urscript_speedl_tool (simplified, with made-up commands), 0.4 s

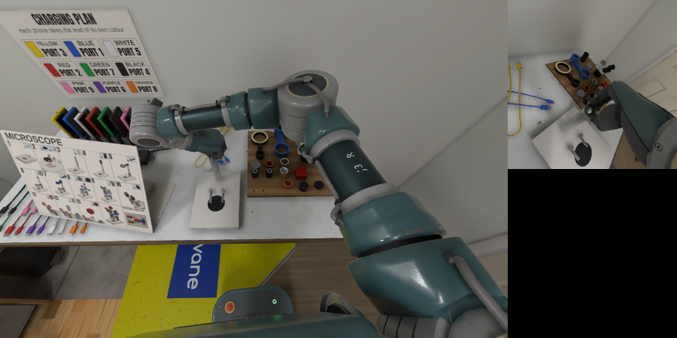R -125 460 385, 4 99 11, 91 -8 41, 0, tips 7 44 122, 24 55 127, 7 52 126, -10 43 56, -22 42 51. Base. Head -6 55. Camera 639, 0 81 58, 100 0 0

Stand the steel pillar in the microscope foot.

speedl(in_tool([0.000, -0.001, 0.001, 0.00, 0.00, 0.11]), a=5)
rq_move(254)
set_thumb([0.000, 0.000, 0.000])
set_index([0.000, 0.000, 0.000])
set_middle([0.000, 0.000, 0.000])
set_ring([0.000, 0.000, 0.000])
set_little([0.000, 0.000, 0.000])
set_base([0.000, 0.000, 0.002])
set_head([0.00, 0.00])
